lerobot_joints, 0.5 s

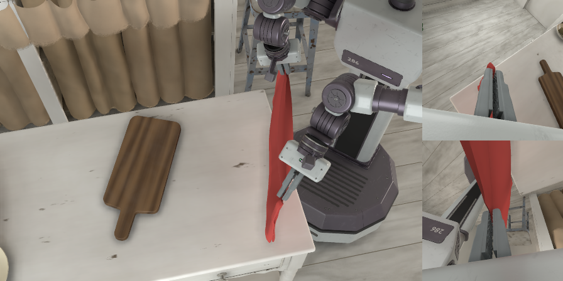R joints 142 49 -112 139 -64 52 -22, 279 -196 1031, -29 14 -95, 45 -85 -26, 5. L joints 119 7 -107 102 -71 -25 2, 639 -10 1040, 77 -7 -63, -6 -100 3, 4. Torso joints 638. Camera 1166 153 2175, -43 -30 -85, -55 83 -1
{"right_j1.pos": 141.6, "right_j2.pos": 48.6, "right_j3.pos": -111.9, "right_j4.pos": 139.5, "right_j5.pos": -64.3, "right_j6.pos": 51.7, "right_j7.pos": -22.2, "right_grip.pos": 5, "left_j1.pos": 119.3, "left_j2.pos": 6.9, "left_j3.pos": -107.1, "left_j4.pos": 101.6, "left_j5.pos": -70.8, "left_j6.pos": -25.4, "left_j7.pos": 2.0, "left_grip.pos": 4, "t1.pos": 638.1}

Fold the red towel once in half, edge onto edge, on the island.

{"right_j1.pos": 139.4, "right_j2.pos": 44.4, "right_j3.pos": -107.1, "right_j4.pos": 138.0, "right_j5.pos": -61.8, "right_j6.pos": 55.8, "right_j7.pos": -14.8, "right_grip.pos": 6, "left_j1.pos": 120.6, "left_j2.pos": 9.8, "left_j3.pos": -106.5, "left_j4.pos": 104.2, "left_j5.pos": -70.5, "left_j6.pos": -25.6, "left_j7.pos": 0.6, "left_grip.pos": 6, "t1.pos": 638.8}
